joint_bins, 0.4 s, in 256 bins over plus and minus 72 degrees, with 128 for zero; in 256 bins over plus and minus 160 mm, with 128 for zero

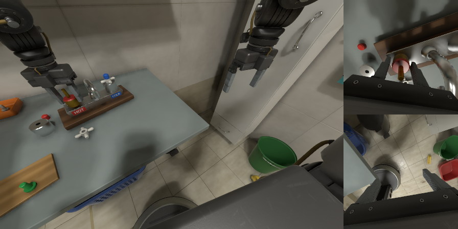R joints -14 141 31 118 -68 46 148, 399 -377 118, 0 0 -100, 0 -100 0, 110. L joints 133 19 -127 84 -74 42 142, 569 231 76, 0 0 -100, -10 -99 0, 51. Torso joints 465. Base. Head -18 45. Camera 127 -25 343, 67 -22 -71, -31 -95 0

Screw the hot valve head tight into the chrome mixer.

128 128 128 128 128 128 128 255 128 128 128 128 128 128 128 63 128 128 128 128 128 128
